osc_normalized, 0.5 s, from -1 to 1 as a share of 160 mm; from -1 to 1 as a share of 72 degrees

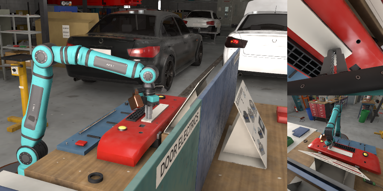R 717 188 85, 0 0 -100, 90 -44 0, 8. Camera 1330 -1112 619, -43 86 -28, 89 45 2

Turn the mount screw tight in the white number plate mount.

[-0.001, 0.001, 0.000, -0.001, 0.000, -0.106, 1.00]
